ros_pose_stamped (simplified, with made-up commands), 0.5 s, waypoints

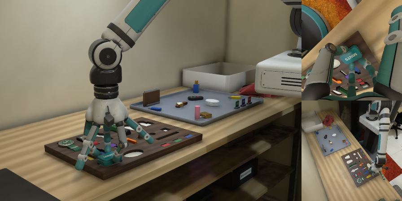R 452 458 824, 0 0 -100, 98 -22 0, 37, tips 0 -28 147, 113 -37 129, 15 21 146, -15 21 147, -113 -37 129. Base. Camera -108 1140 1179, 52 -82 -24, -85 -53 -1
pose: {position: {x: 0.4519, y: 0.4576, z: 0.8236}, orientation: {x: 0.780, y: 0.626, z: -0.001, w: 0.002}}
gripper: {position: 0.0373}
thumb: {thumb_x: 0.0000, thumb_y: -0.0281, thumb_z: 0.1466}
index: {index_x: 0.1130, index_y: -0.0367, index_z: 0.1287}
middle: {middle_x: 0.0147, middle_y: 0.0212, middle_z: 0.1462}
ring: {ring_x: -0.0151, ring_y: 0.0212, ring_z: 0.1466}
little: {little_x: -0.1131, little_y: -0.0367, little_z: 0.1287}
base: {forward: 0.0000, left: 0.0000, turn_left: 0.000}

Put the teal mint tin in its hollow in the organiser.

pose: {position: {x: 0.4519, y: 0.4576, z: 0.8196}, orientation: {x: 0.780, y: 0.626, z: 0.000, w: 0.002}}
gripper: {position: 0.0359}
thumb: {thumb_x: 0.0000, thumb_y: -0.0271, thumb_z: 0.1466}
index: {index_x: 0.1130, index_y: -0.0365, index_z: 0.1293}
middle: {middle_x: 0.0147, middle_y: 0.0202, middle_z: 0.1462}
ring: {ring_x: -0.0151, ring_y: 0.0202, ring_z: 0.1466}
little: {little_x: -0.1129, little_y: -0.0364, little_z: 0.1290}
base: {forward: -0.0003, left: 0.0002, turn_left: 0.000}
